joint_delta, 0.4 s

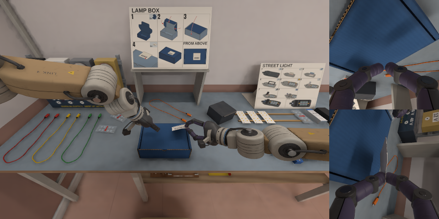R joints 80 50 -107 124 -3 -33 94, 457 -102 949, 63 61 -47, 47 19 86, 0, tips 0 -4 145, 0 7 146. L joints 107 16 -111 101 -47 -7 39, 468 44 945, 34 -36 -87, 72 70 0, 1, tips 0 10 145, 0 -8 145. Torso joints 489. Base. Head 0 41. Camera 107 -1 1367, 75 0 -66, 0 -100 0

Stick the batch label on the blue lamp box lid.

R451337521471452291618501t500516492i500477487 L499499499505499491506501t500501501i500498501 T501 B500500500
